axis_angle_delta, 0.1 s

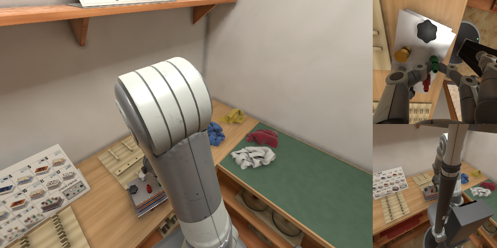R 404 -11 1026, -7 -2 -100, -95 -31 8, 6, tips 0 -16 175, 30 95 176, 0 13 177, -30 96 176. Base. Head -35 41. Camera 10 109 1718, 62 -43 -66, -57 -82 0

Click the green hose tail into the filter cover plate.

position: 0.0 0.0 0.1; rotation: 0.20 -0.95 -0.23 0.2; gripper: 0.0; thumb: 0.0 0.9 -0.3; index: 0.0 0.0 0.0; middle: 0.0 -1.4 -0.6; ring: 0.0 -0.1 0.0
